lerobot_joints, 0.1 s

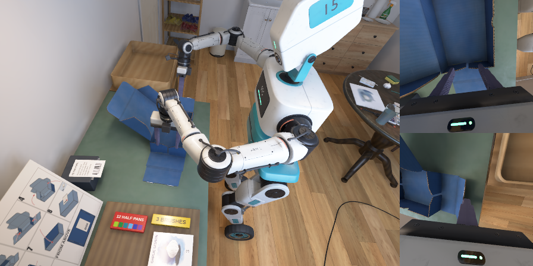R joints 92 55 -95 92 105 -76 36, 499 -243 66, 1 30 -95, -3 -95 -30, 0. L joints 93 29 -91 88 92 -90 -33, 504 126 81, 2 0 -100, -100 3 -2, 74. Torso joints 349. Base. Camera 398 709 826, -3 -67 -74, -99 -8 11
{"right_j1.pos": 92.4, "right_j2.pos": 54.9, "right_j3.pos": -95.4, "right_j4.pos": 91.8, "right_j5.pos": 105.2, "right_j6.pos": -75.6, "right_j7.pos": 36.5, "right_grip.pos": 0, "left_j1.pos": 92.6, "left_j2.pos": 29.2, "left_j3.pos": -91.0, "left_j4.pos": 88.3, "left_j5.pos": 91.8, "left_j6.pos": -89.8, "left_j7.pos": -32.7, "left_grip.pos": 57, "t1.pos": 348.9, "forward.pos": 0.0, "left.pos": 0.0, "turn_left.pos": 0.0}

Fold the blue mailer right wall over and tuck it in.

{"right_j1.pos": 96.0, "right_j2.pos": 55.3, "right_j3.pos": -100.6, "right_j4.pos": 93.9, "right_j5.pos": 101.6, "right_j6.pos": -77.2, "right_j7.pos": 38.6, "right_grip.pos": 0, "left_j1.pos": 91.7, "left_j2.pos": 29.2, "left_j3.pos": -91.6, "left_j4.pos": 88.2, "left_j5.pos": 91.6, "left_j6.pos": -89.3, "left_j7.pos": -32.7, "left_grip.pos": 58, "t1.pos": 345.4, "forward.pos": 0.0, "left.pos": 0.0, "turn_left.pos": 0.0}
